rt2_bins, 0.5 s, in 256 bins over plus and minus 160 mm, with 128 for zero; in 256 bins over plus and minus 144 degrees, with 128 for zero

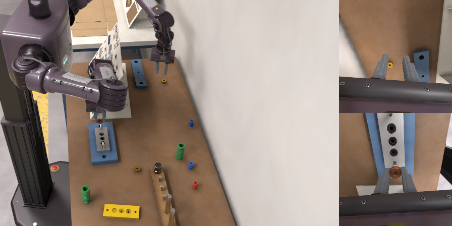R 266 -40 110, 0 0 -100, -96 -29 0, 22. L 500 285 152, 0 0 -100, -100 0 0, 28. Base. Camera 557 -1260 1401, 0 71 -70, 99 8 8

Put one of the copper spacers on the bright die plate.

0 129 130 124 128 128 128 255 128 128 128 128 128 128 190 128 128 128
